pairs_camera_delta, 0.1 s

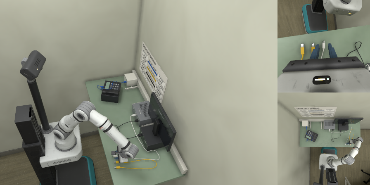R -156 434 1541, -51 34 79, -15 -94 30, 30. Base. Camera 1458, 10 -71 -70

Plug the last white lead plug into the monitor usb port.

position x=-1 y=+9 z=+18 rotation rx=-1.0 ry=+2.2 rz=+2.6 grip=-12 | base forward=+0 left=+0 turn_left=+0.0
